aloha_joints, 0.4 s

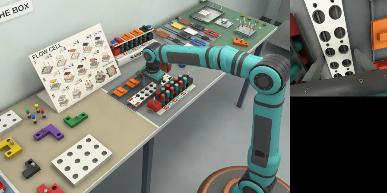R joints -19 8 103 0 69 90, 686 211 21, 0 0 -100, 95 32 0, 74. Camera -273 859 1030, 62 -39 -68, -51 -86 3
[-0.325, 0.143, 1.794, 0.003, 1.204, 1.572, 0.67]

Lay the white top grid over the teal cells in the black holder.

[-0.325, 0.144, 1.794, 0.002, 1.204, 1.563, 0.41]
